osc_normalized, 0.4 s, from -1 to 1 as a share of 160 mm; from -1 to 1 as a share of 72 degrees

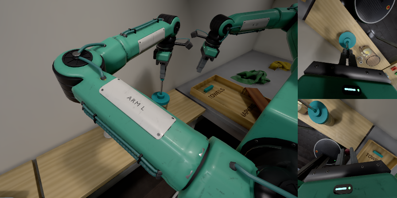R 476 -232 291, 16 13 -98, 63 -78 0, 17. L 540 -32 299, 0 0 -100, -53 85 0, 8. Base. Camera 144 412 641, 57 -52 -64, -66 -75 2

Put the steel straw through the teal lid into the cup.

[0.000, 0.000, 0.000, 0.000, 0.000, 0.000, 0.84, -0.003, 0.001, -0.304, 0.000, 0.000, 0.000, 1.00, 0.000, 0.000, 0.000]
